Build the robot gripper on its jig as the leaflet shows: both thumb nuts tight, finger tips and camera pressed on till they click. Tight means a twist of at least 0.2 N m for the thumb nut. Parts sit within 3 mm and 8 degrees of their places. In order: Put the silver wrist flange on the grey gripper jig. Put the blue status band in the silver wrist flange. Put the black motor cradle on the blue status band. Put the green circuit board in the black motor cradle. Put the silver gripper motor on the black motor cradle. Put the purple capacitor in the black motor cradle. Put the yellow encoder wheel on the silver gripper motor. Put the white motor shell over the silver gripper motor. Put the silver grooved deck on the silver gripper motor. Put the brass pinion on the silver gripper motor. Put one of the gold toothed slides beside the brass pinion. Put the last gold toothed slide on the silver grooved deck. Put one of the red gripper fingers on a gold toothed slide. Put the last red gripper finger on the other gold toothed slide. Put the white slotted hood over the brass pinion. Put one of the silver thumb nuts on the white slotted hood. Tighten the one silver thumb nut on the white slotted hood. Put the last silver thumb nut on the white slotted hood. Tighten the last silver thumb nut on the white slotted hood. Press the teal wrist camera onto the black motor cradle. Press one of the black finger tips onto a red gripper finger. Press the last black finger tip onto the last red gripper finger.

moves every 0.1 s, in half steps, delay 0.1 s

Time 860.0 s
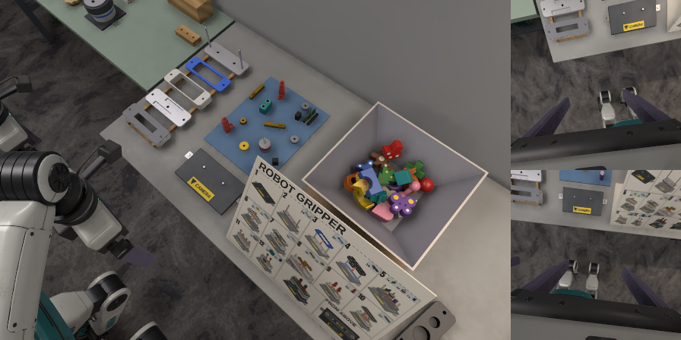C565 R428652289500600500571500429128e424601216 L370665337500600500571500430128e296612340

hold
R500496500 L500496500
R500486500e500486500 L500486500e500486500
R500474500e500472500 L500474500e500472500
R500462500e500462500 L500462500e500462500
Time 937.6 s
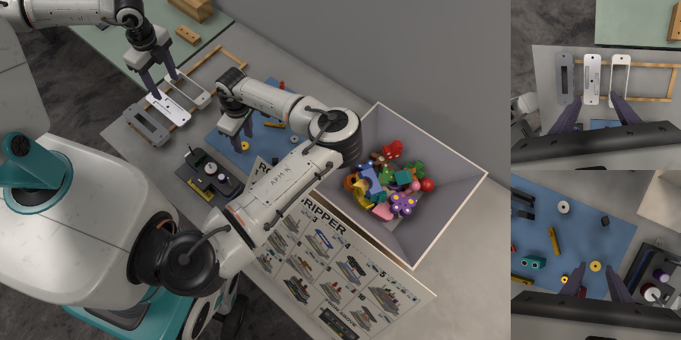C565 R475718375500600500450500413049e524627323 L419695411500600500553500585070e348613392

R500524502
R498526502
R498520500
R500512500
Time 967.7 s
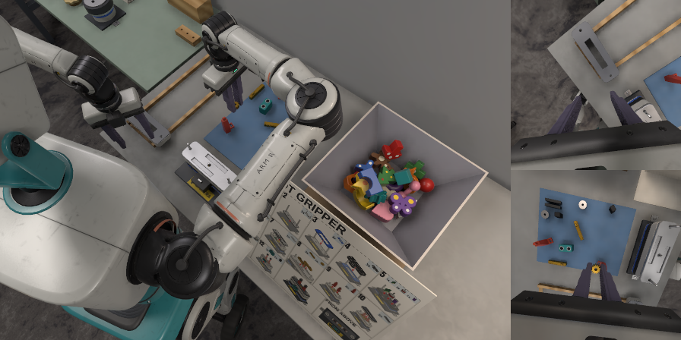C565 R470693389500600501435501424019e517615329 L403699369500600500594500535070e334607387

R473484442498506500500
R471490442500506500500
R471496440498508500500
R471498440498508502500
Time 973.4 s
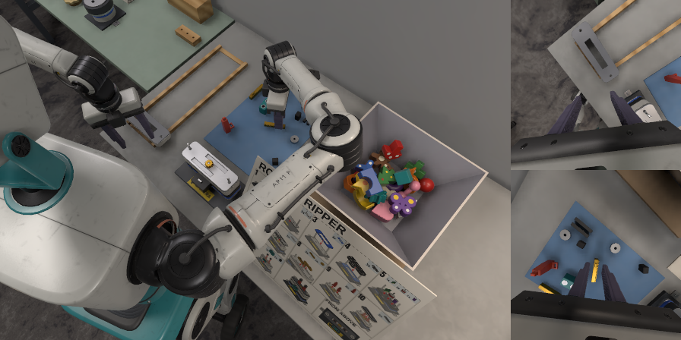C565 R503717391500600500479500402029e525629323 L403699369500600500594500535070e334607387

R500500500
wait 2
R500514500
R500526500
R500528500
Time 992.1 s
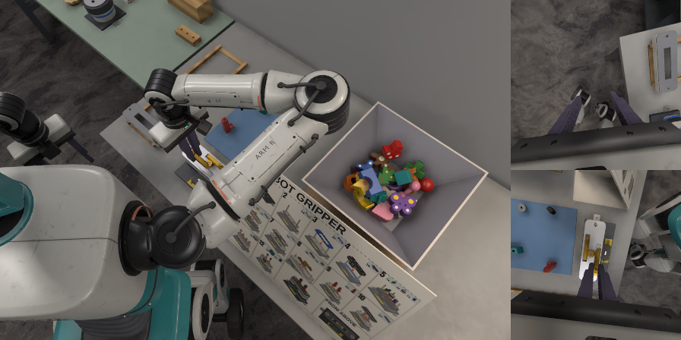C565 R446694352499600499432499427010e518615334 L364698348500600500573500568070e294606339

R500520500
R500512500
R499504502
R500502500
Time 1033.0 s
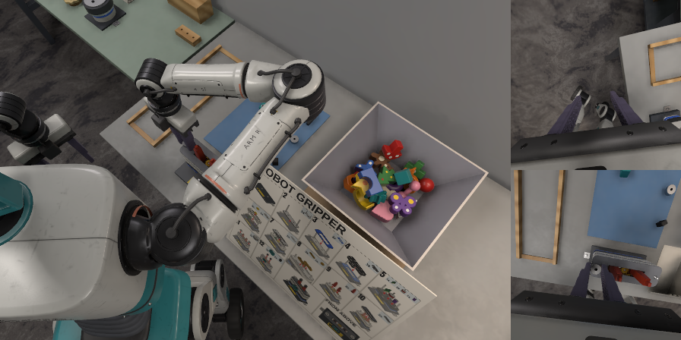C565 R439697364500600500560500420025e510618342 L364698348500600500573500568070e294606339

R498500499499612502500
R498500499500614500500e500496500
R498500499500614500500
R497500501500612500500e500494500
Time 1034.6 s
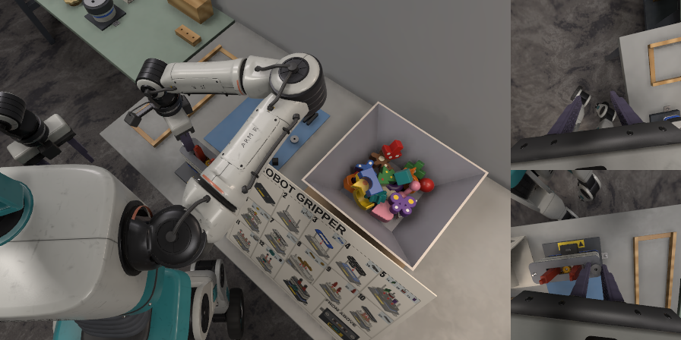C565 R439698364500600500467500594025e509613342 L364698348500600500573500568070e294607338

R500500500500564500500
R500500500500522500500
hold
hold
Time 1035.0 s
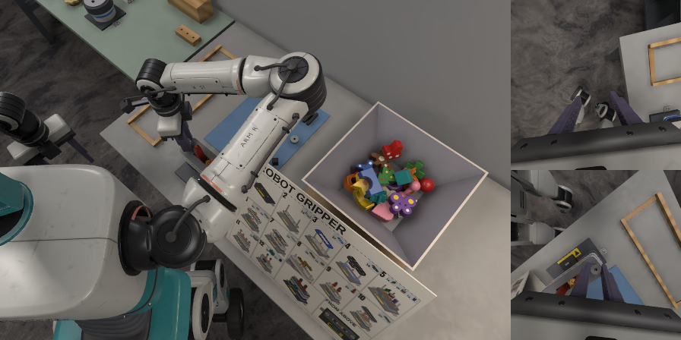C565 R439698364500600500495500600025e509613342 L364698348500600500573500568070e294607338

R500500500500500500510
hold
hold
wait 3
R500500500500476500500
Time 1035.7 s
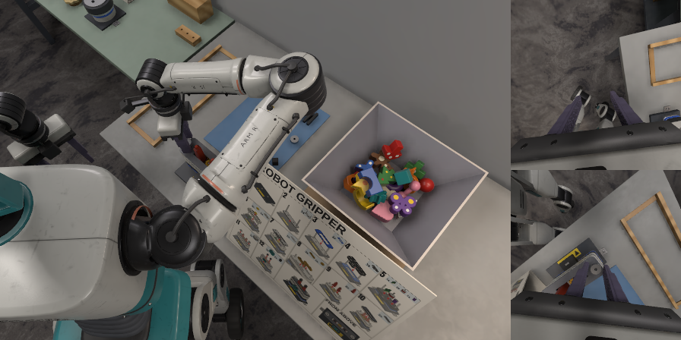C565 R439698364500600500495500600035e509613342 L364698348500600500573500568070e294607338

R500500500500430500500
R500500500500400500500e500500500
R500500500500390500500
R500500500500388500500
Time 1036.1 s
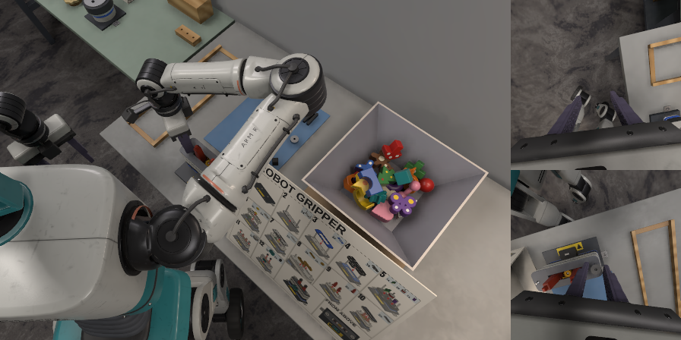C565 R439698364500600500443500582035e509614342 L364698348500600500573500568070e294606339

R500500500500390500500
R500500500500390500500e500502500
R500500500500390500500
R500500500500390500500
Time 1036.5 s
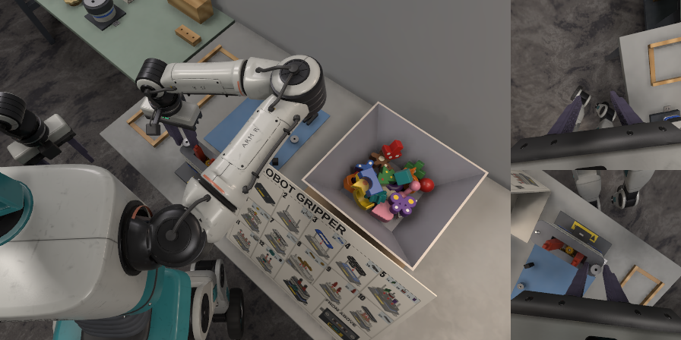C565 R439698364500600500401500511035e509615342 L364699348500600500573500568070e294607338

R500500500500390500500
R500500500500390500500e503498499
R500500500499390502500
R500500500499388502500
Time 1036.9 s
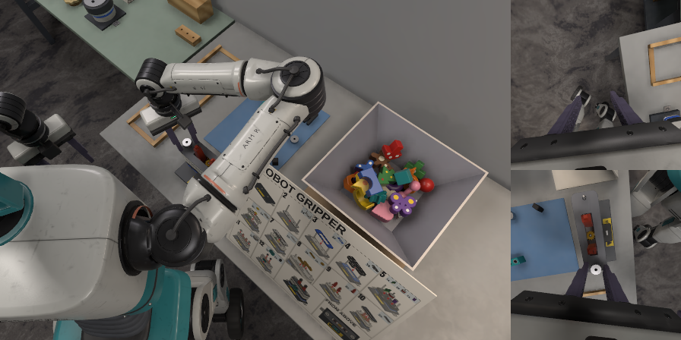C565 R439698364500600500426500433035e509616342 L364698348500600500573500568070e294607338

R500500500500388500500
R500500500502390501500e500500500
R500500500500390500500
R500500500500390500500
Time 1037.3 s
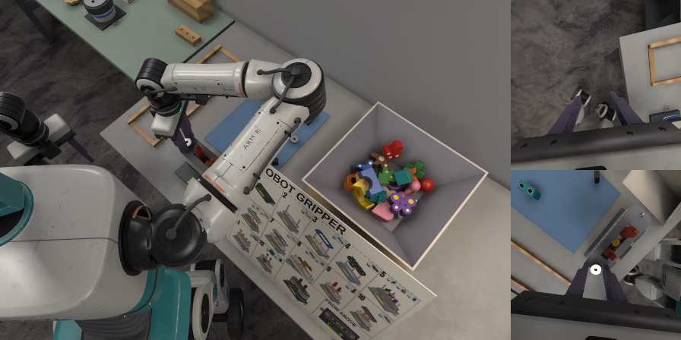C565 R439697364500600500501500400035e510617342 L364698348500600500573500568070e294606339

R499500502500390500500
R500500500500390500500e500500500
R500500500500390500500
R500500500500390500500
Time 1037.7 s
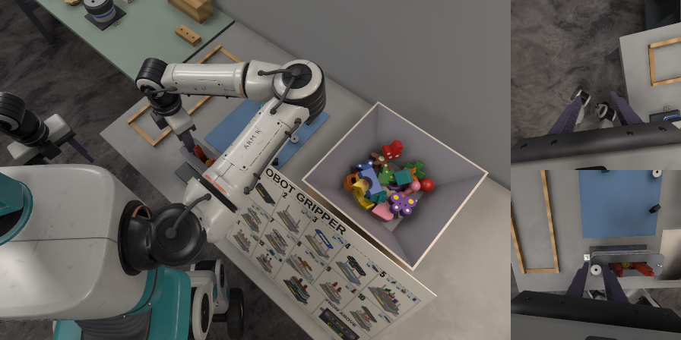C565 R439698364500600500575500434035e510618342 L364699348500600500573500568070e294607339

R500500500500390500500
R500500500500388500500e500500500
R500500500500388500500
R500500500500390500500
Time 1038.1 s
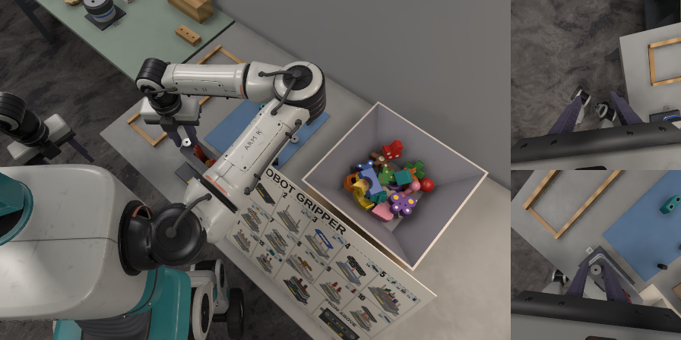C565 R439698364500600500599500514035e510619342 L364698348500600500573500568070e294607338

R500500500500390500500e500498500
R500500500500416500483
R500500500500460500500
R500500500
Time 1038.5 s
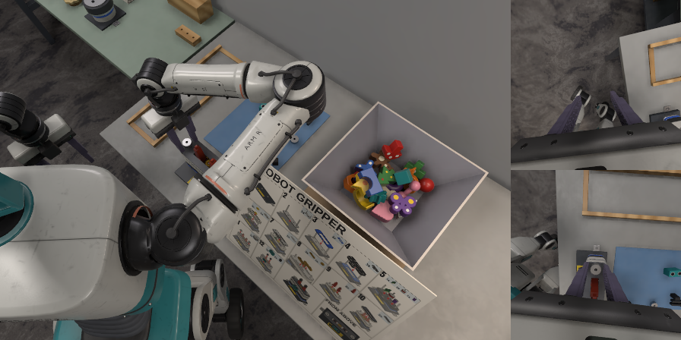C565 R439697364500600500568501574035e510619342 L364698348500600500573500568070e294607338

hold
hold
hold
R500500500500526500500
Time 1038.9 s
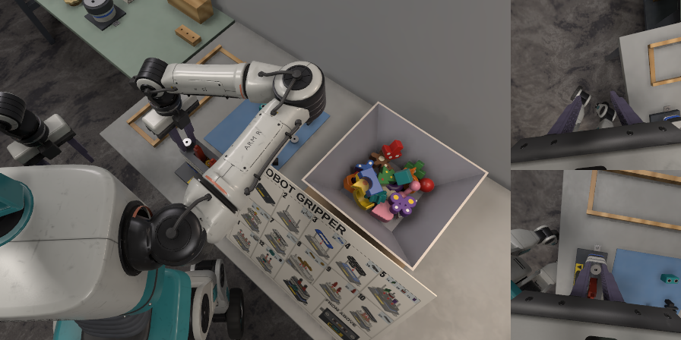C565 R439697364500600500567501575025e510619342 L364698348500600500573500568070e294607338

R500500500500570500500
R500500500500600500490
R500500500500610500500
R500500500500610500500e496490501
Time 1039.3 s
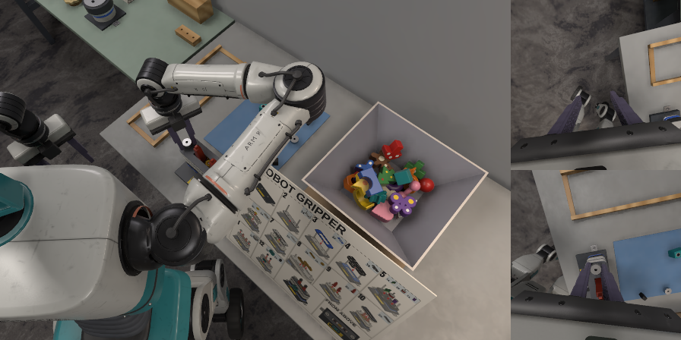C565 R439698364500600500596501527025e510619342 L364698348500600500573500568070e294607338

R500500500500610500500
R498500499500610500500
R498500499498610499500
R498500499498610499500
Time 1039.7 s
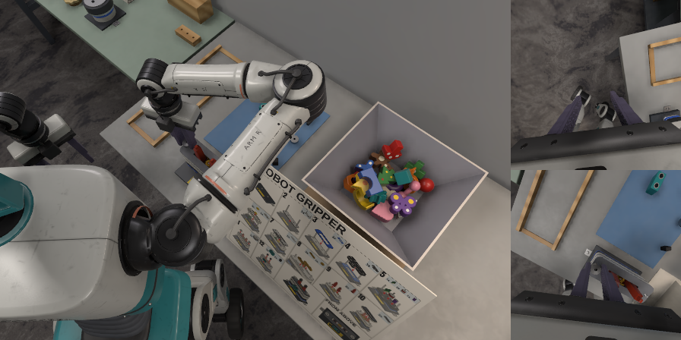C565 R439698364500600500584500446025e510618342 L364698348500600500573500568070e294607338

R498500499500612500500e500492500
R498500499500612500500
R498500499500610500500
R498500499500610500500
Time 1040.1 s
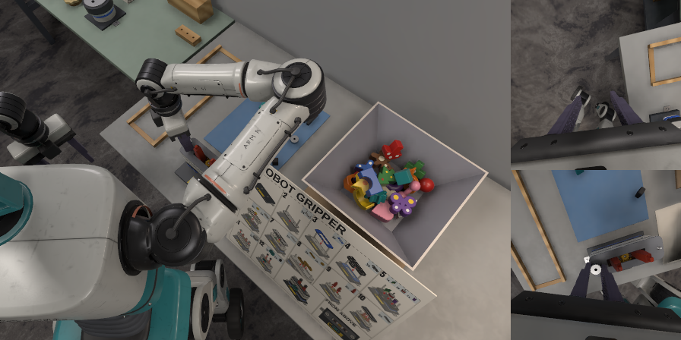C565 R439698364500600500515500401025e509617342 L364698348500600500573500568070e294606339

R498500499500610500500e500494500
R498500499500610500500
R498500499500610500500
R498500499500612500500e498490499
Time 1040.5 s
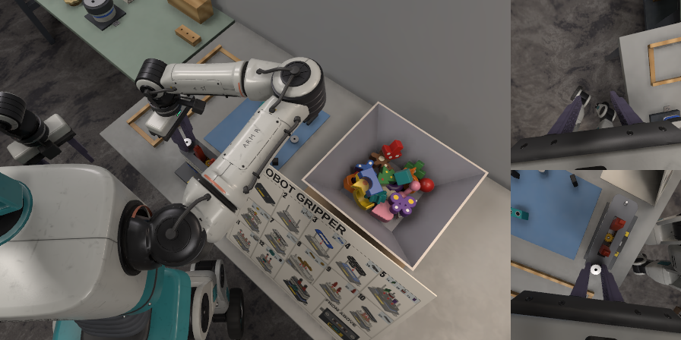C565 R439698364500600500436500423025e509617342 L364698348500600500573500568070e294606339

R498500499500612500500
R500500500500610500500
R500500500500610500500
R500500500500610500500e498492499
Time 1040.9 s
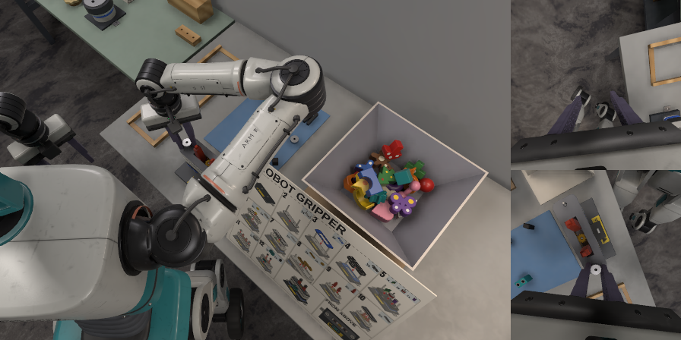C565 R439698364500600500401500486025e509616342 L364698348500600500573500568070e294607338

R500500500500610500500
R500500500500610500500
R500500500500612500500
R500500500500612500500e498490499
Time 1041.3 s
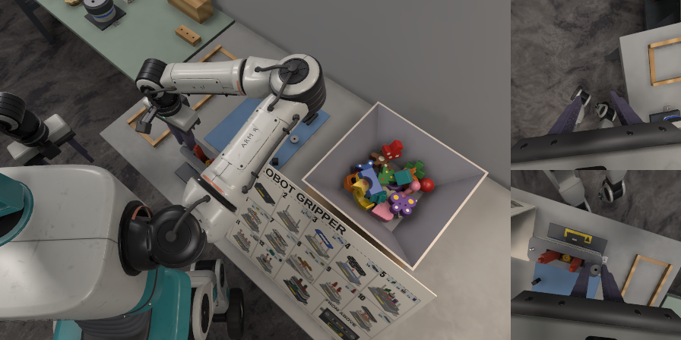C565 R439698364500600500431500573025e509615342 L364698348500600500573500568070e294607338

R500500500500610500500
R500500500500584500510
R500500500500540500500
R500500500500510500500
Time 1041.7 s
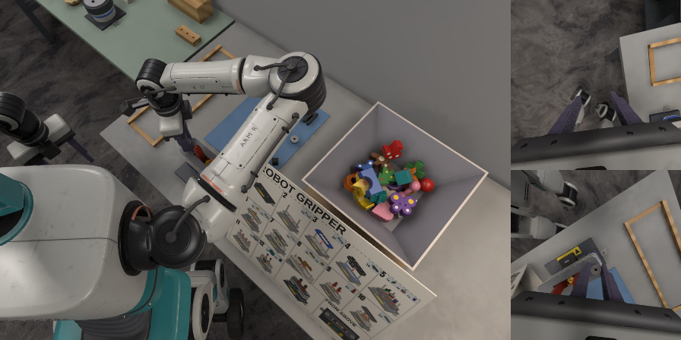C565 R439698364500600500494500600025e509613342 L364698348500600500573500568070e294607338

hold
hold
hold
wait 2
R500500500500454500500
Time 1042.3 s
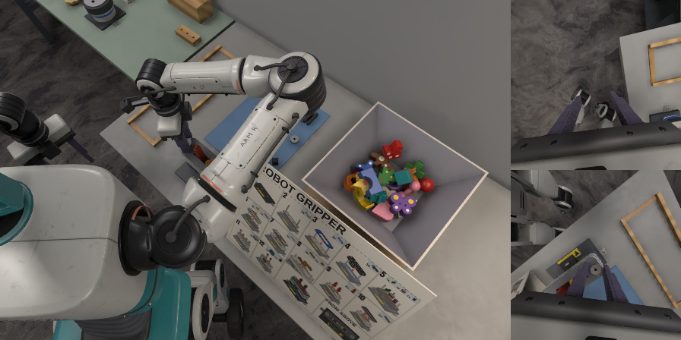C565 R439698364500600500495500600035e509613342 L364698348500600500573500568070e294607338

R500500500500406500500
R500500500500390500500e502504501
R500500500500390500500
R500500500500390500500
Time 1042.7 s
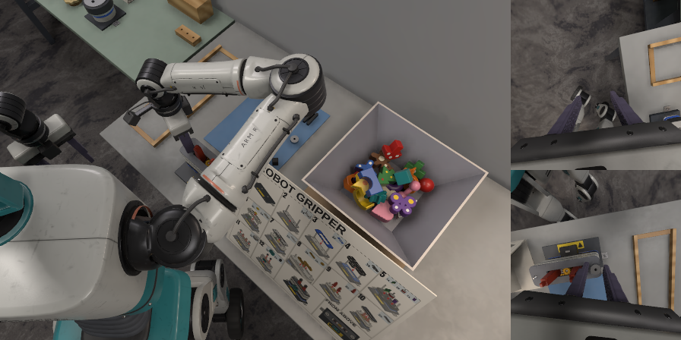C565 R439698364500600500443500582035e509614342 L364698348500600500573500568070e294606339

R500500500500390500500e500502500
R500500500502390501500
R500500500502388501500
R500500500500388500500
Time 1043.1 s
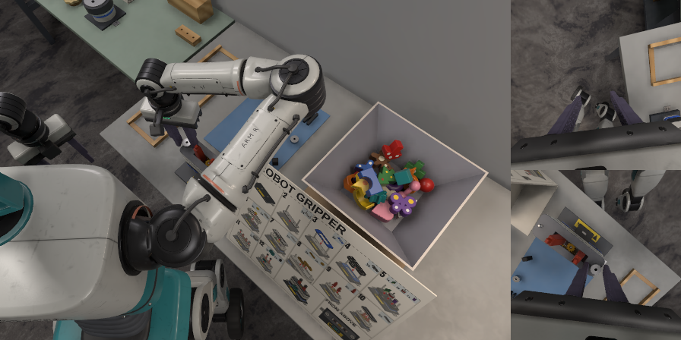C565 R439698364500600500400500501035e509616342 L364698348500600500573500568070e294607338

R500500500500390500500e500500500
R500500500500390500500
R500500500500390500500
R500500500500390500500
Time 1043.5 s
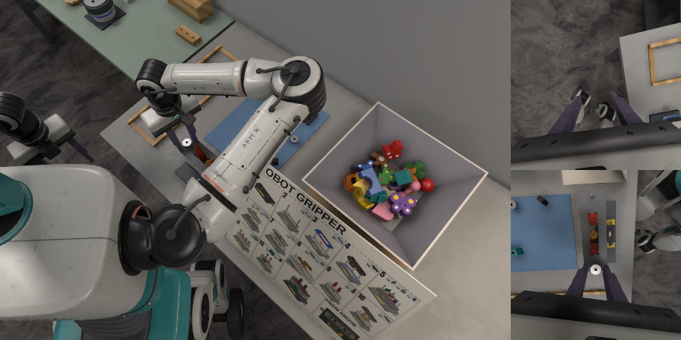C565 R439698364500600500433500425035e509617342 L364698348500600500573500568070e294607339

R500500500500390500500e500500500
R500500500500390500500
R500500500500390500500
R500500500500390500500
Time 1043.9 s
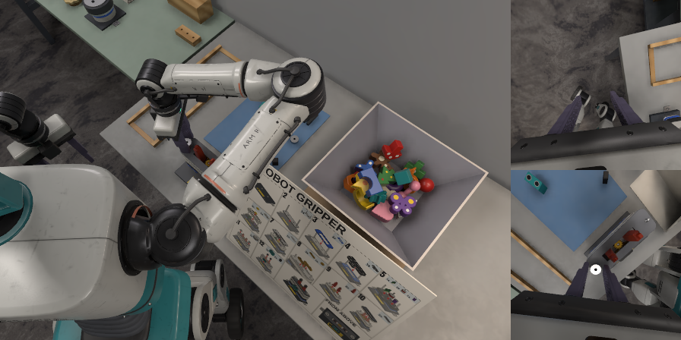C565 R439698364500600500511500401035e510618342 L364698348500600500573500568070e294606339

R500500500500388500500e500502500
R500500500500388500500
R500500500500390500500
R500500500500390500500e500500500
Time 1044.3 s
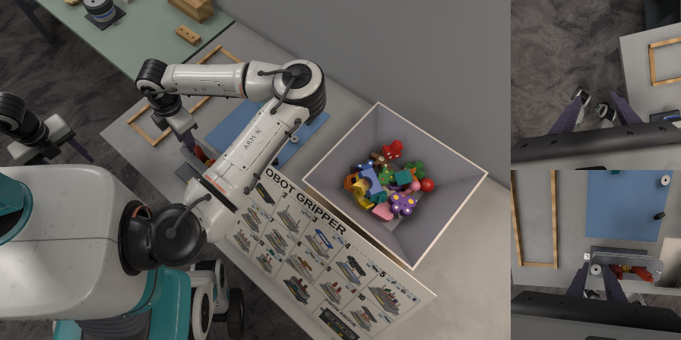C565 R439698364500600500582500443035e510619342 L364698348500600500573500568070e294607339

R500500500500390500500
R500500500500390500500
R500500500500390500500
R500500500500390500500e497498501
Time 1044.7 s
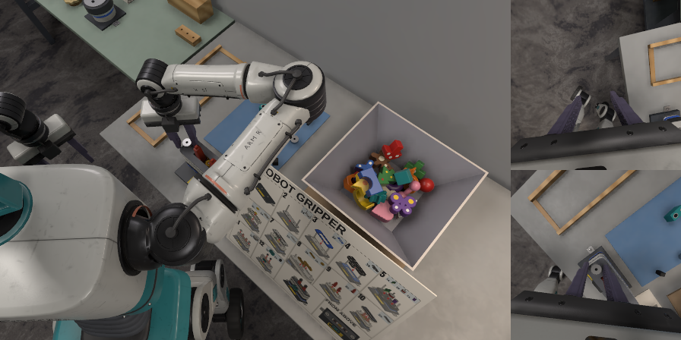C565 R439698364499600500597501524035e510620342 L364698348500600500573500568070e294606339

R500500500500398500483
R500500500500436500500
R500500500500478500500
hold
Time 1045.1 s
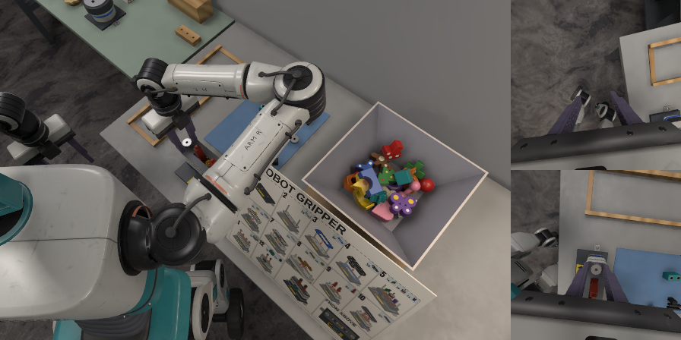C565 R439698364499600499567501574035e510619342 L364698348500600500573500568070e294606339

R500500500
hold
R500500500500508500500
R500500500500546500500
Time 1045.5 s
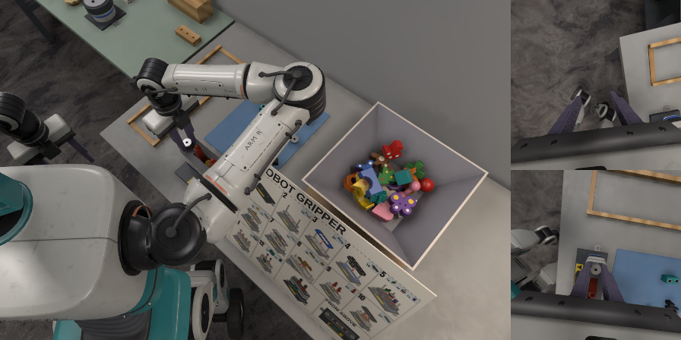C565 R439698364499600499567501574025e510619342 L364698348500600500573500568070e294606339

R500500500501588498490
R500500500501608498500e497492501
R500500500500610500500
R500500500500610500500
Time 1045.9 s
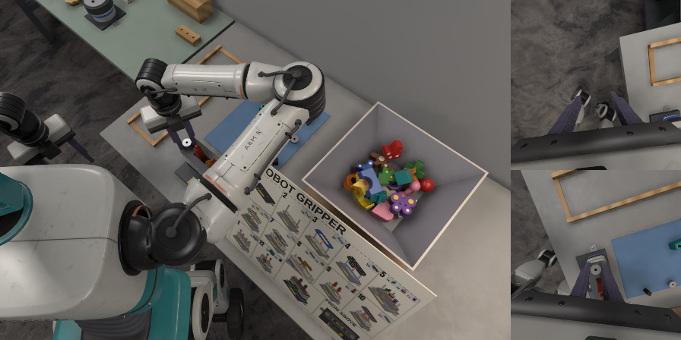C565 R439698364500600500599500517025e510619342 L364698348500600500573500568070e294607339

R500500500500610500500
R500500500500612500500e498490499
R500500500500612500500
R500500500500610500500
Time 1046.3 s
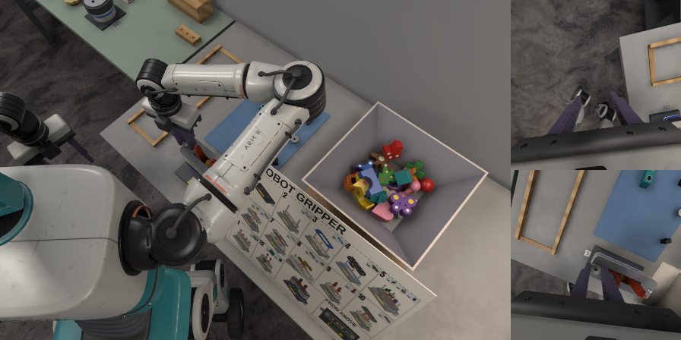C565 R439698364500600500578500437025e510618342 L364698348500600500573500568070e294607338

R500500500500610500500
R500500500500610500500
R500500500500610500500e497494501
R500500500500612500500
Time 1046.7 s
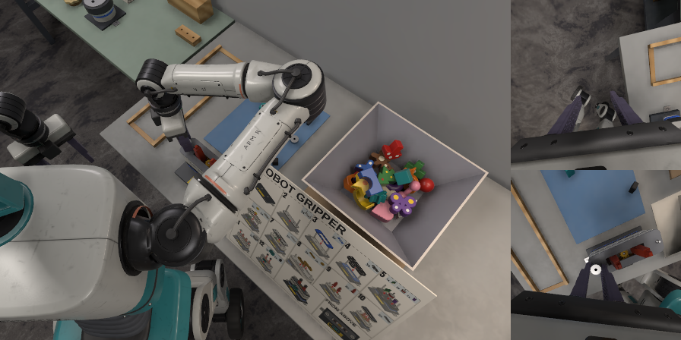C565 R439698364500600500505500400025e510617342 L364698348500600500573500568070e294606338

R500500500500612500500
R500500500500610500500e498494499
R500500500500610500500
R500500500500610500500
